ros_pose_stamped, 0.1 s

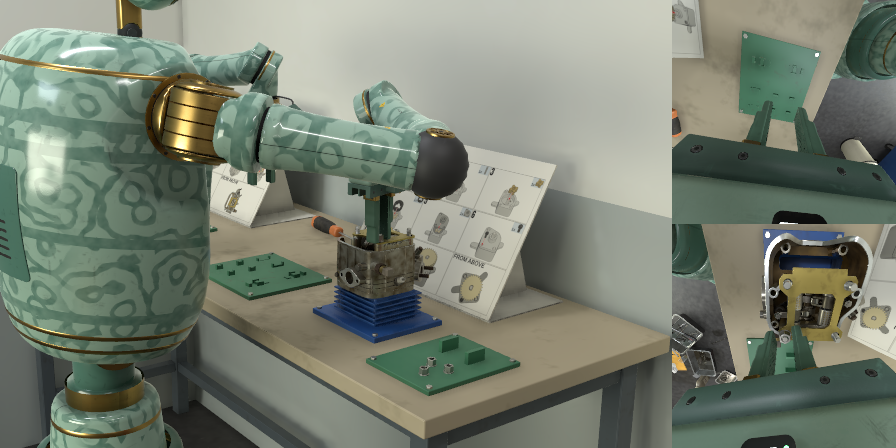R 420 -180 172, 0 0 -100, 97 26 0, 21. L 394 149 212, 0 1 -100, -100 0 0, 30. Base. Camera -551 -1404 606, 57 78 -26, 81 -58 1
right_pose: {position: {x: 0.4200, y: -0.1800, z: 0.1725}, orientation: {x: 0.609, y: 0.793, z: 0.002, w: 0.001}}
right_gripper: {position: 0.0212}
left_pose: {position: {x: 0.3941, y: 0.1492, z: 0.2124}, orientation: {x: -0.706, y: 0.708, z: 0.004, w: 0.003}}
left_gripper: {position: 0.0300}
base: {forward: 0.0000, left: 0.0000, turn_left: 0.000}

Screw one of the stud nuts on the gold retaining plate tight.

right_pose: {position: {x: 0.4200, y: -0.1796, z: 0.1725}, orientation: {x: 0.428, y: 0.904, z: 0.002, w: 0.002}}
left_pose: {position: {x: 0.3941, y: 0.1492, z: 0.2124}, orientation: {x: -0.707, y: 0.708, z: 0.004, w: 0.002}}
base: {forward: 0.0000, left: 0.0001, turn_left: 0.000}
